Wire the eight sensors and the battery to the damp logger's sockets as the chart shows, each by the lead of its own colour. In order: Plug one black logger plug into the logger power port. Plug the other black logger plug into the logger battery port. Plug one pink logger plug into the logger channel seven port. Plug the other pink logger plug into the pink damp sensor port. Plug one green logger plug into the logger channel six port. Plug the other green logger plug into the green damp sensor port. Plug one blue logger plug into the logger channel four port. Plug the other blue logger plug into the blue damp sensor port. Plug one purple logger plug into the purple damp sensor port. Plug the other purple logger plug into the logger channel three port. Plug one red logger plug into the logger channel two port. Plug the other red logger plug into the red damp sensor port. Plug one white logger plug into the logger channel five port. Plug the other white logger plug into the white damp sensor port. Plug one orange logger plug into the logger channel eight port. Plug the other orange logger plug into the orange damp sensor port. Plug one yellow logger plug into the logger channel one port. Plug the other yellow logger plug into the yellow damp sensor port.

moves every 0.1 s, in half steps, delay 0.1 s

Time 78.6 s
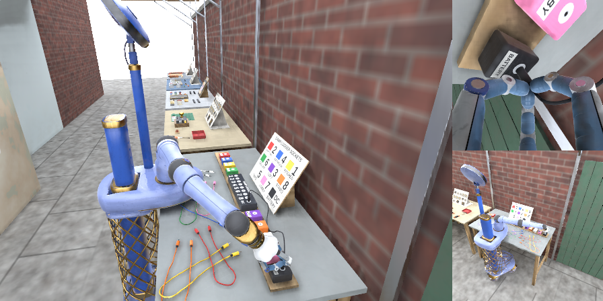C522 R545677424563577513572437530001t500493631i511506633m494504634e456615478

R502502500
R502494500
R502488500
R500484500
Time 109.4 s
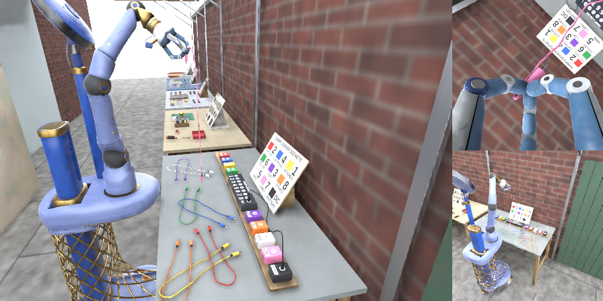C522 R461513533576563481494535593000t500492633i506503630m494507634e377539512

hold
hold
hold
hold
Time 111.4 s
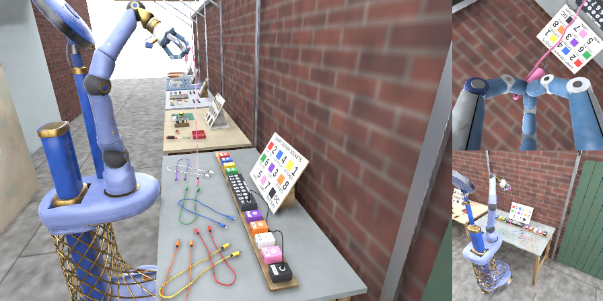C522 R461513533576563481494535593000t500492633i506503630m494507634e377539512

hold
hold
hold
hold
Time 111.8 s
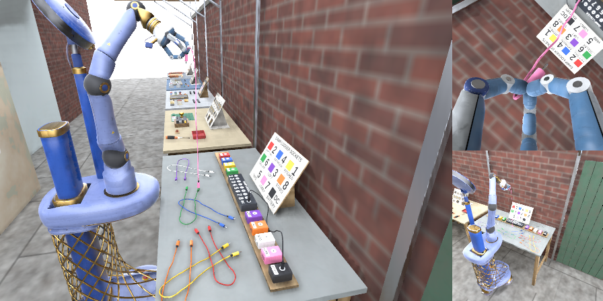C522 R461513533576563481494535593000t500492633i506503630m494507634e377539512

hold
hold
hold
hold
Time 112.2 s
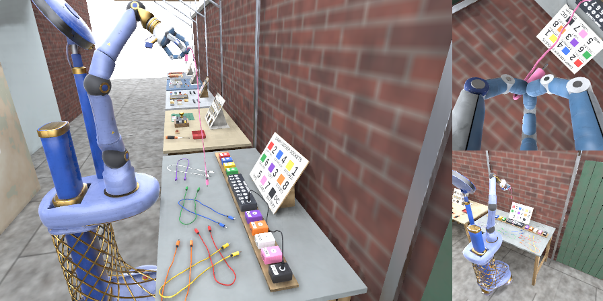C522 R461513533576563481494535593000t500492633i506503630m494507634e377539512

hold
hold
hold
hold
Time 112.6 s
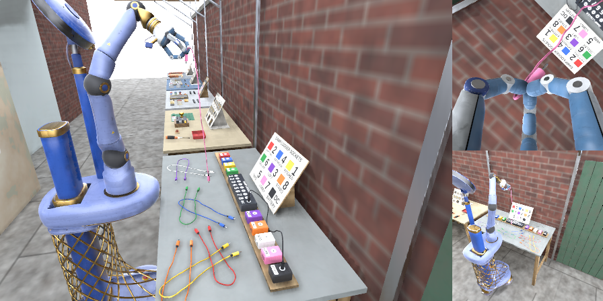C522 R461513533576563481494535593000t500492633i506503630m494507634e377539512

hold
hold
hold
hold
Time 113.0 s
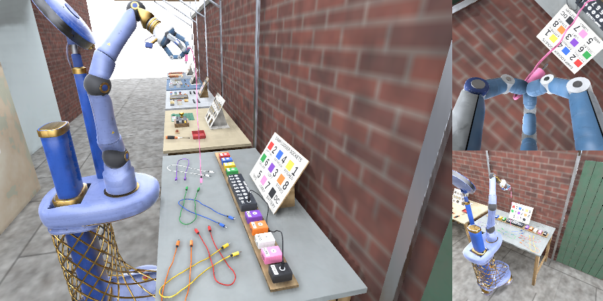C522 R461513533576563481494535593000t500492633i506503630m494507634e377539512

hold
hold
hold
hold
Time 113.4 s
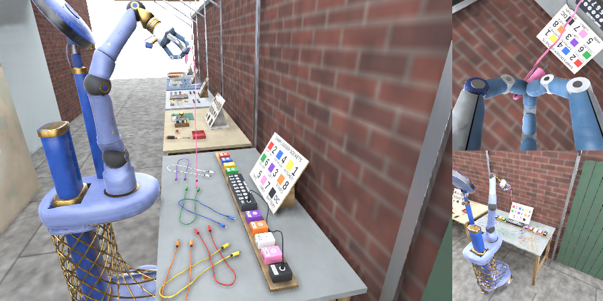C522 R461513533576563481494535593000t500492633i506503630m494507634e377539512

hold
hold
hold
hold
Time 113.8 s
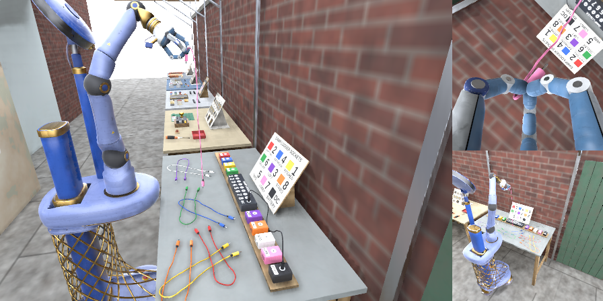C522 R461513533576563481494535593000t500492633i506503630m494507634e377539512

hold
hold
hold
hold
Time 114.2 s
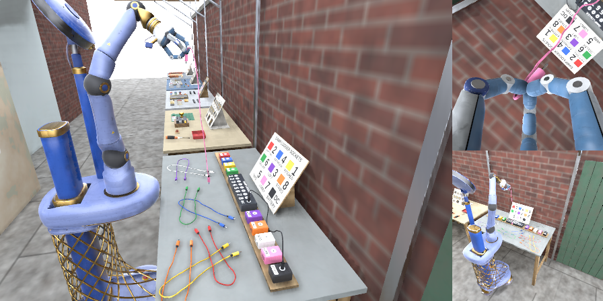C522 R461513533576563481494535593000t500492633i506503630m494507634e377539512

hold
hold
hold
hold
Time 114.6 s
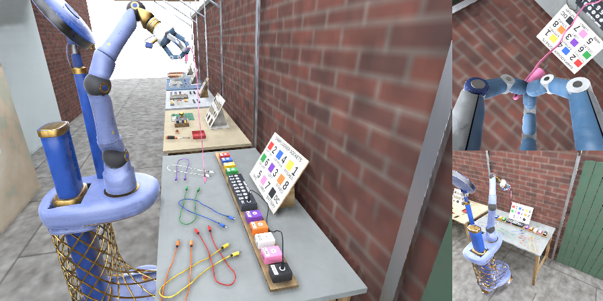C522 R461513533576563481494535593000t500492633i506503630m494507634e377539512

hold
hold
hold
hold
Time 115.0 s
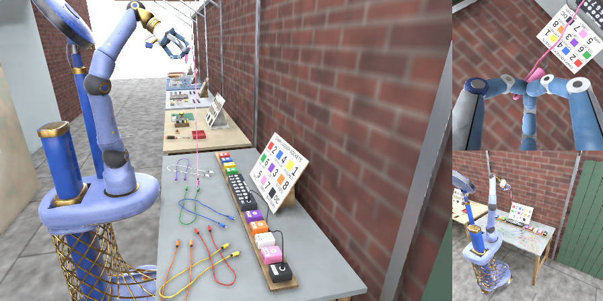C522 R461513533576563481494535593000t500492633i506503630m494507634e377539512

hold
hold
hold
hold
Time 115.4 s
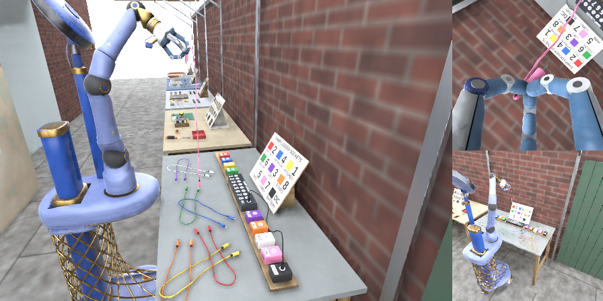C522 R461513533576563481494535593000t500492633i506503630m494507634e377539512

hold
hold
hold
hold
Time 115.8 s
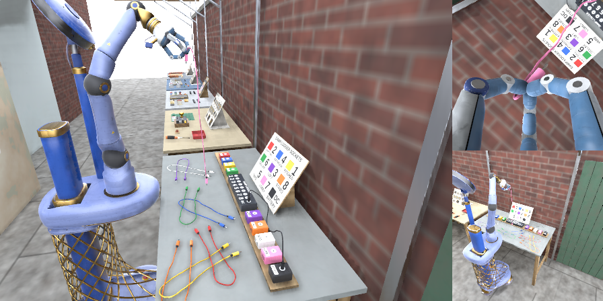C522 R461513533576563481494535593000t500492633i506503630m494507634e377539512

hold
hold
hold
hold
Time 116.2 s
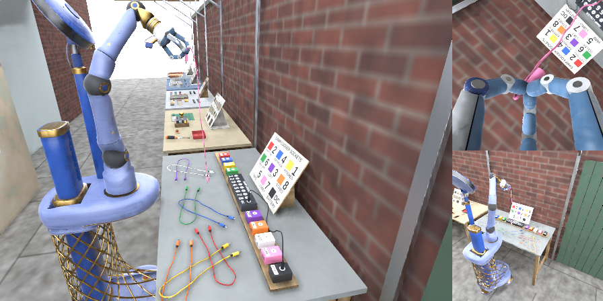C522 R461513533576563481494535593000t500492633i506503630m494507634e377539512

hold
hold
hold
hold
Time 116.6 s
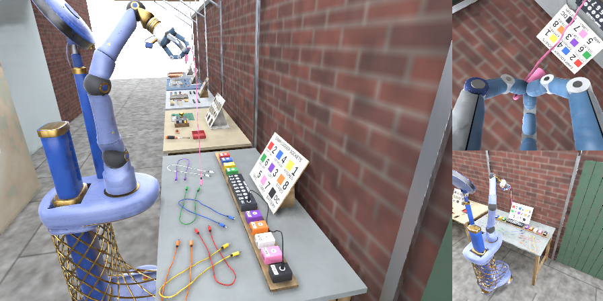C522 R461513533576563481494535593000t500492633i506503630m494507634e377539512

hold
hold
hold
hold
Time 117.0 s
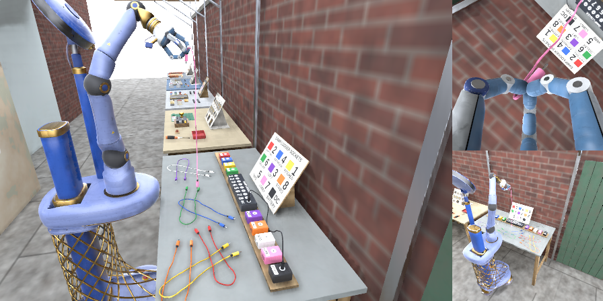C522 R461513533576563481494535593000t500492633i506503630m494507634e377539512

hold
hold
hold
hold
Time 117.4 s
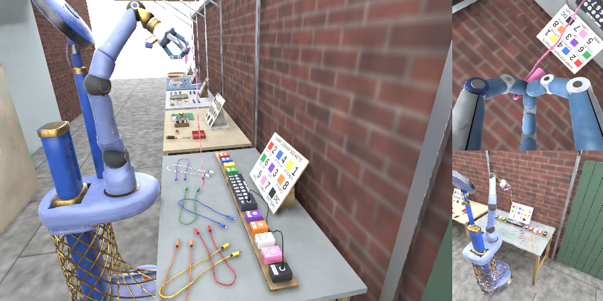C522 R461513533576563481494535593000t500492633i506503630m494507634e377539512

hold
hold
hold
hold
